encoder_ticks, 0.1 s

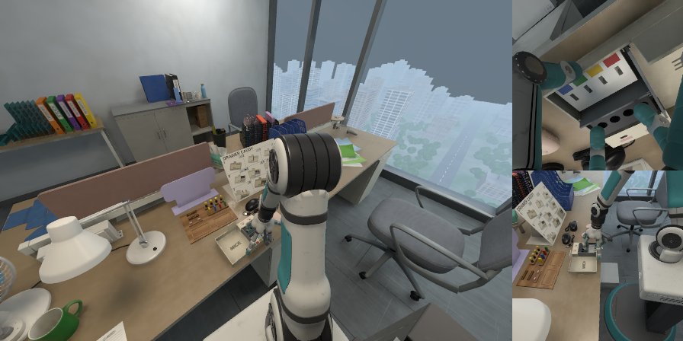R joints 23 15 137 14 21 -47, 423 -132 801, 15 3 -99, 97 18 16, 74, tips 0 -37 146, 109 -35 133, 28 40 147, -29 40 146, -113 -37 129. Torso joints 589. Base. Camera 16 141 1550, 68 -42 -60, -52 -85 0
2314,2215,3608,2209,2291,1518,74,0,-37,146,109,-35,133,28,40,147,-29,40,146,-113,-37,129,589,0,0,2048

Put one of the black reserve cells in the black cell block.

2314,2194,3610,2198,2310,1528,70,0,-34,146,113,-37,129,26,37,147,-27,38,146,-113,-37,129,589,0,0,2048
